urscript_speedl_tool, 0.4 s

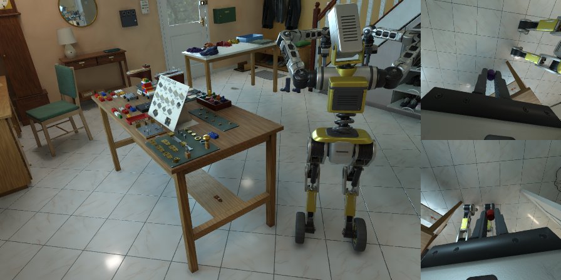R 929 528 1932, 0 100 0, 100 0 -6, 16. L 697 528 1993, 0 100 0, -32 0 -95, 17. Base. Camera 1609, -4 45 89, 100 8 0

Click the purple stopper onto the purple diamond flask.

speedl(in_tool([0.000, 0.000, 0.000, 0.00, 0.00, 0.00]), a=5) # right
rq_move(255) # right
speedl(in_tool([0.000, 0.000, 0.000, 0.00, 0.00, 0.00]), a=5) # left
rq_move(255) # left
set_base([0.310, 0.020, 0.329])
